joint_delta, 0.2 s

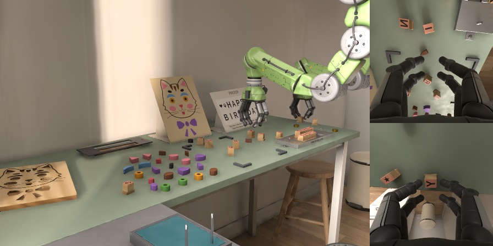R joints 20 14 -2 91 131 127 116, 474 -355 793, -1 -7 -100, 100 -3 0, 34, tips 19 -25 147, 18 25 146, -18 25 147, -18 -25 146. L joints -2 -8 28 92 121 147 119, 446 182 850, 0 0 -100, -100 7 0, 29, tips 19 22 147, 18 -22 147, -18 -22 146, -18 21 146. Torso joints 745. Base. Camera -296 1433 1170, 65 -73 -22, -75 -66 0

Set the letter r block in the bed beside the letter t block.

R500499498499504493504499t500500500i500500500m500500500r500500500 L500500500500500500500499t500500500i500500500m500500500r500500500 B500500500
